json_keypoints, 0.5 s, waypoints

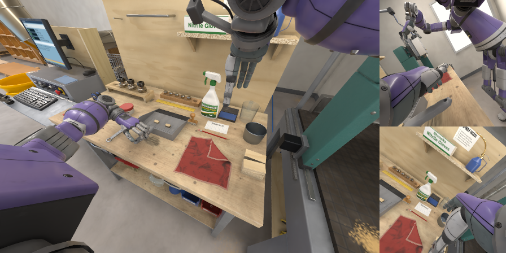R 456 71 1238, 0 0 -100, 100 0 0, 96, tips 15 -12 123, 21 106 124, 4 106 125, -13 107 122. L 370 411 959, -10 -44 -89, -5 90 -44, 0, tips 64 -96 79, 23 -80 105, 5 -84 111, -13 -78 106. Camera 124 36 1396, 67 32 -67, 43 -90 0
{"right": {"points": [455.7, 70.5, 1357.7, 397.7, 70.7, 1237.7, 513.7, 70.5, 1237.7], "thumb": [14.9, -12.0, 123.1], "index": [21.1, 105.6, 124.2], "middle": [3.9, 106.3, 125.3], "ring": [-12.6, 106.7, 121.6]}, "left": {"points": [382.8, 463.7, 1065.9, 370.0, 419.5, 954.5, 371.0, 401.6, 963.3], "thumb": [64.1, -96.0, 79.3], "index": [23.2, -80.3, 105.3], "middle": [4.7, -84.0, 110.8], "ring": [-13.0, -78.3, 105.6]}}

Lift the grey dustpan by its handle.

{"right": {"points": [455.4, 70.6, 1359.1, 397.6, 70.7, 1238.9, 513.6, 70.6, 1239.2]}, "left": {"points": [383.6, 464.1, 1016.4, 371.0, 420.5, 904.8, 372.0, 402.5, 913.6], "thumb": [64.2, -95.9, 79.3], "index": [23.2, -80.2, 105.2], "middle": [4.7, -83.7, 111.6], "ring": [-12.8, -78.4, 106.1]}}
